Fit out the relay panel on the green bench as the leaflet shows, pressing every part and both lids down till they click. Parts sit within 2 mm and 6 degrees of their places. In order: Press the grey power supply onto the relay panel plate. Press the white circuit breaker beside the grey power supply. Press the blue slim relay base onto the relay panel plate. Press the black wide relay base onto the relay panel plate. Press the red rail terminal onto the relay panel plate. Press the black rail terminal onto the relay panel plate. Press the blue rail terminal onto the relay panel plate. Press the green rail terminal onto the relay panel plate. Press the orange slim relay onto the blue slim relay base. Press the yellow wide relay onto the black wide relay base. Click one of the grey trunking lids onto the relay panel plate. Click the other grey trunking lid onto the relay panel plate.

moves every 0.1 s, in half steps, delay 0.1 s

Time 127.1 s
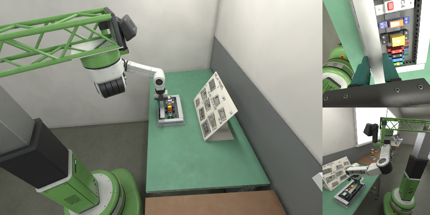C543 R483699466500600497600500503030e408608473

R476554549
R487550524e502524494
R496532506e506514498
hold
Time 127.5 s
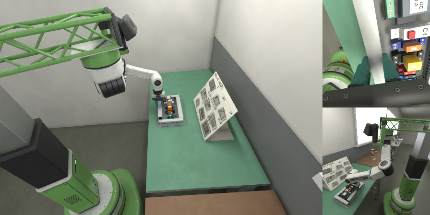C543 R478709475500600496600500503030e405612471

hold
R500500498
hold
R500506498
R500514498
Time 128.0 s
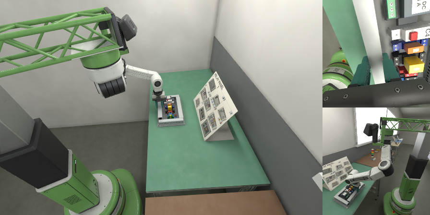C543 R478710475500600496600500503030e405613471

R500516502
R500510506
R500504506502500500500
R500506502506500500500
